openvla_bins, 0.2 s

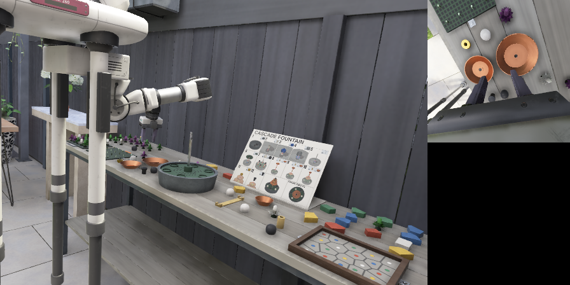R -348 -17 1592, -23 92 32, 81 -1 59, 51. Base. Camera 446, 11 -98 -17

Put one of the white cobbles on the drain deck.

104 139 154 119 116 119 118 128 128 128
